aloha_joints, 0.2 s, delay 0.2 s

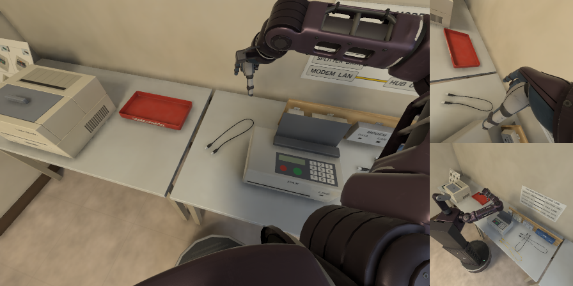R joints 117 66 -108 118 73 -69 56, 494 -237 351, 0 0 -100, 100 0 0, 61, tips 13 -11 103, 13 89 104, 5 37 63, -8 33 56, -18 32 51. Torso joints 685. Base. Head -19 55. Camera 119 -26 655, 54 -18 -82, -32 -95 0
[2.046, 1.144, -1.885, 2.056, 1.274, -1.196, 0.981, 0.75, 0.013, -0.011, 0.103, 0.013, 0.089, 0.104, 0.005, 0.037, 0.063, -0.008, 0.033, 0.056, -0.018, 0.032, 0.051, 0.685, 0.000, 0.000, 0.000, -0.327, 0.964]

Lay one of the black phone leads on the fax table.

[1.939, 1.139, -1.896, 2.011, 1.263, -1.048, 0.932, 0.39, 0.013, 0.010, 0.105, 0.013, 0.067, 0.105, 0.005, 0.037, 0.062, -0.009, 0.034, 0.055, -0.017, 0.032, 0.051, 0.685, 0.000, 0.000, 0.000, -0.327, 0.964]
